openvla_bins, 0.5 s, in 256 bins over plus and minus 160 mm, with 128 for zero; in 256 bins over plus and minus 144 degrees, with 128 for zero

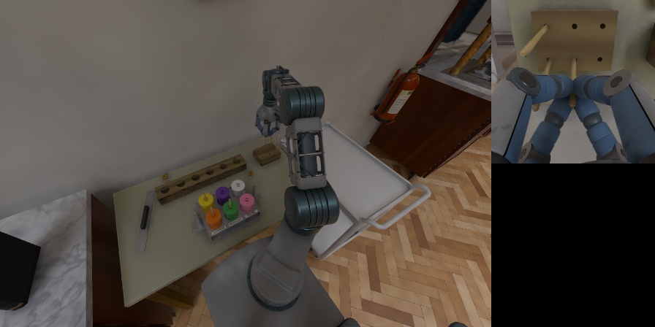R 103 -152 922, 0 65 76, -96 -22 19, 6, tips 0 -13 157, 12 0 158, 0 13 158, -12 0 158. Base. Camera 752, 0 -65 -76

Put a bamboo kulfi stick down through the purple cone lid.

128 110 107 128 128 128 0 128 141 120 108 128 113 128 108 114 149 128 113 128 128 128
